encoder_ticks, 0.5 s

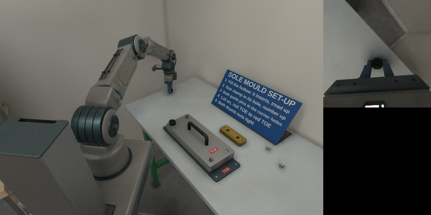R joints 1 71 -18 54 21 57 68, 733 -104 18, 0 0 -100, 100 5 0, 30. Torso joints 581. Base. Camera -366 -315 711, 78 20 -59, 18 -98 -9
2059,2856,1842,2666,2283,2700,2827,30,581,0,0,2048

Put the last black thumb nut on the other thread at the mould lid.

2083,2698,1859,2850,2244,2672,2659,25,581,0,0,2048
